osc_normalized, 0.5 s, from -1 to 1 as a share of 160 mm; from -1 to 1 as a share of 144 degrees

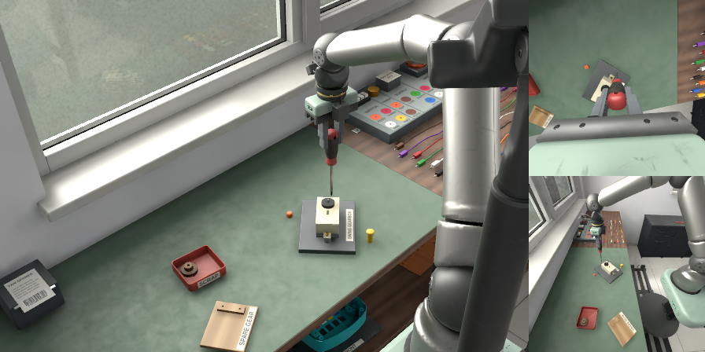R 545 -222 194, 0 0 -100, -19 -98 0, 28. Base. Camera -283 645 1026, 62 -49 -61, -66 -75 -6

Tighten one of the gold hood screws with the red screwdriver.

[-0.040, 0.052, 0.057, -0.001, 0.000, 0.414, 0.65, 0.000, 0.000, 0.000]
